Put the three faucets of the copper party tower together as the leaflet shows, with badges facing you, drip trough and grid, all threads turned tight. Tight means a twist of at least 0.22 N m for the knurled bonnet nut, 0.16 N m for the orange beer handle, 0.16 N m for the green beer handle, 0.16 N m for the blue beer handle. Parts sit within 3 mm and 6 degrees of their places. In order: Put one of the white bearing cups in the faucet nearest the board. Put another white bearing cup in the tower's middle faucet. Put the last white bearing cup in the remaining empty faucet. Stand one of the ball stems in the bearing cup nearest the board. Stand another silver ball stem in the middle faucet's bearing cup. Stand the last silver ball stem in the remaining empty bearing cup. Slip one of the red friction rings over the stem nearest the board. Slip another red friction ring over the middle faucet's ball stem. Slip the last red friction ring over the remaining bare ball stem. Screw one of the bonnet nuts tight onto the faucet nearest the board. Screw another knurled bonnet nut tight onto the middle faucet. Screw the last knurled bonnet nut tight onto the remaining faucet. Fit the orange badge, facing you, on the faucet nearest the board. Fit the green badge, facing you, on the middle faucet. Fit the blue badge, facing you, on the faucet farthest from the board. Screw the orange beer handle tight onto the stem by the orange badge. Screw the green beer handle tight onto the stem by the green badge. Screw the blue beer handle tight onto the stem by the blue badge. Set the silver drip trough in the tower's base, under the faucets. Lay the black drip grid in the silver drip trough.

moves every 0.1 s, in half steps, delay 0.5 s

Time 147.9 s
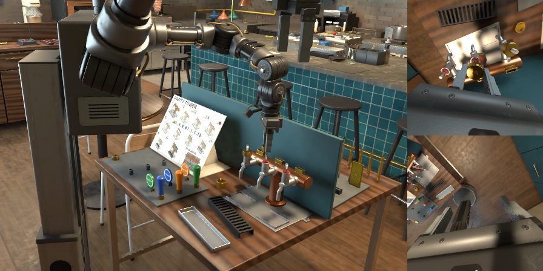C521 R539537452500600500515500401110e488472416 L555645586500600500494500600035e515551623

hold
L500510500
L500520500
L500526500
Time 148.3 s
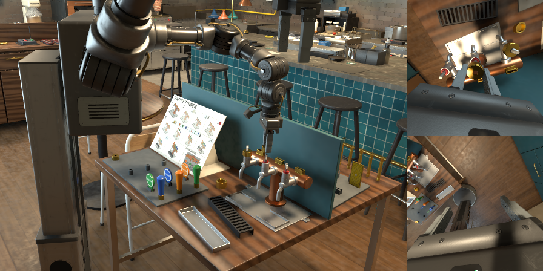C521 R540537452500600500515500401110e488472416 L555645586500600500494500600035e515551623

L500524500
L500518500
L499512498
L499510498
L500510500
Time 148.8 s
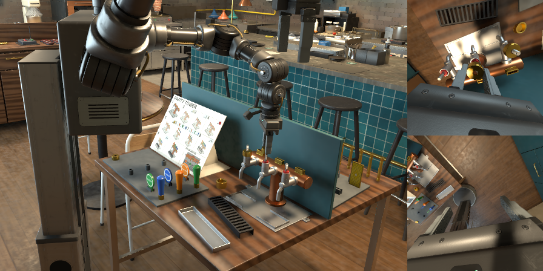C521 R539537452500600500515500401110e488472416 L555647586500600500494500600035e515553623

hold
L500502500
hold
hold
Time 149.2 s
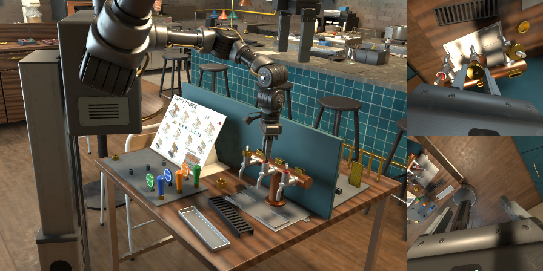C521 R540537452500600500515500401110e488472416 L555651586500600500494500600035e515555622

hold
L496508501500500487500
L494516502502500474500
L492518501501500472500
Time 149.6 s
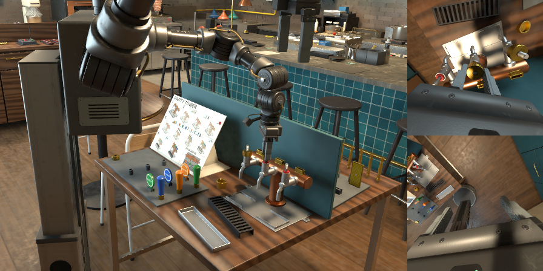C521 R540537452500600500515500401110e488472416 L555653586500600500494500600035e515556622

L496512499500500481500
L498508501499500492500
L500508500
L503506501
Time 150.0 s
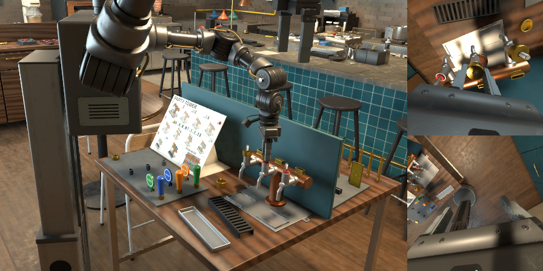C521 R540537451500600500515500401110e488472416 L555654586505600501494500600035e514557623

L504502501501500502500
L504502501499500511500
L503502501500500519500e515492470
L500502500499500522500
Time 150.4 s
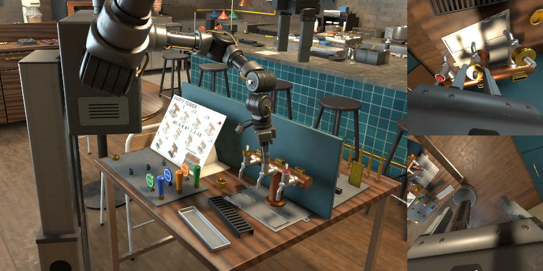C521 R540537452500600500515500401110e488472416 L555656586517598501494500600035e511559629

L497502499498500520500
L497500499498500513500
L497498499500500506500
hold
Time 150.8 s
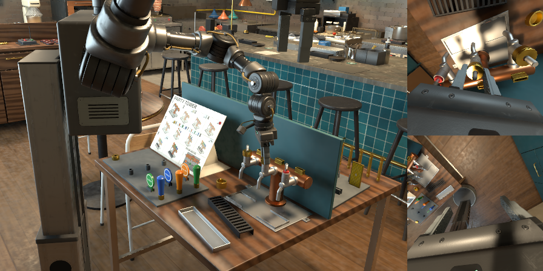C521 R539537452500600500515500401110e488472416 L555657586512599500494500600035e512560627

hold
hold
L498500501500550500500
L498500501500600500500
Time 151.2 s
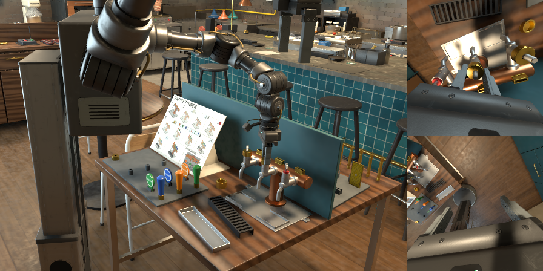C521 R540537451500600500515500401110e488472416 L555658586501600500494500600035e514559622

L498502501502628499500e511466484
L498502501502628499500
L498502501502630499500
L498502501502628499500
